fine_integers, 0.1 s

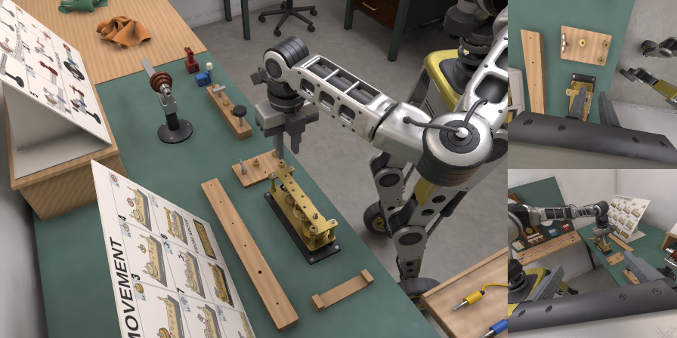R 411 -125 1195, -6 93 -35, 100 7 1, 110. L 451 236 964, -1 0 -100, -93 -36 0, 24. Base. Camera 505 815 1536, 2 -68 -73, -100 4 -6
41106,-12466,119544,-14037,-15151,-9861,11000,45118,23584,96421,25880,-17793,-111,2369,0,0,0

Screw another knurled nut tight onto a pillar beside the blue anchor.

41109,-12480,119550,-14032,-15147,-9865,11000,45732,19810,95921,29103,-11764,-105,2369,-16,-3,0
